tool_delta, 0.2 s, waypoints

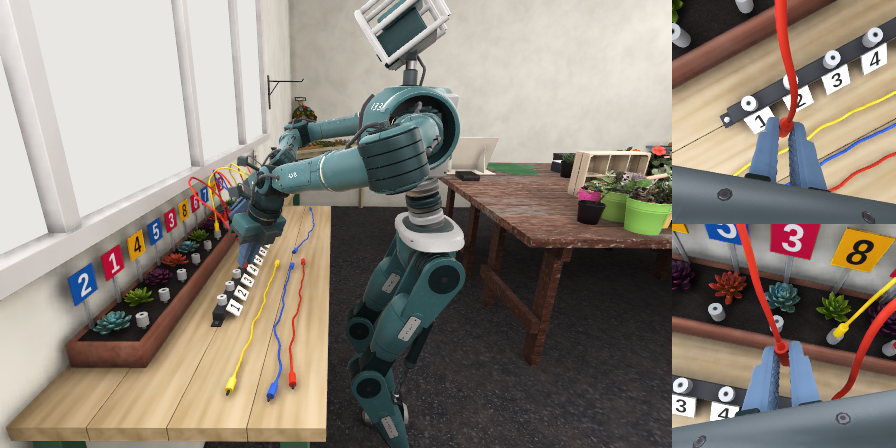R -291 307 973, -72 69 -7, -33 -26 91, 11. L -201 343 740, -39 90 18, 64 12 76, 11. Base. Camera 466, 0 33 94, 100 -1 0

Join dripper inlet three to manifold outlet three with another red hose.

R511500528495511516489 L531520523500514492489 B500500500
